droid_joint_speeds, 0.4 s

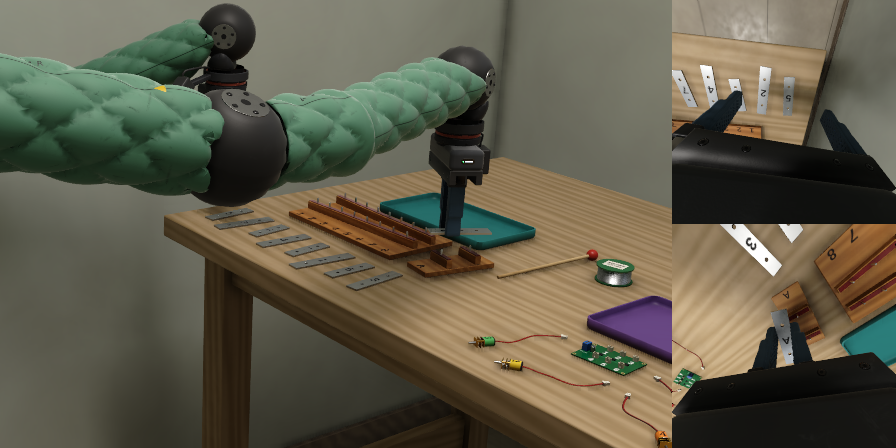R joints 77 12 -68 44 -113 93 -130, 1063 -112 77, 0 0 -100, 36 93 0, 19. L joints 51 27 -35 87 49 -116 33, 884 248 91, 0 0 -100, 0 100 0, 110. Torso joints 625. Camera 119 -1301 554, 51 80 -31, 85 -52 5

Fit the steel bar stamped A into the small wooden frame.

[0.04, -0.18, -0.08, -0.33, 0.04, -0.11, -0.81, 1.00, 0.00, 0.00, 0.00, 0.00, 0.00, 0.00, 0.00, 0.00, 0.000]
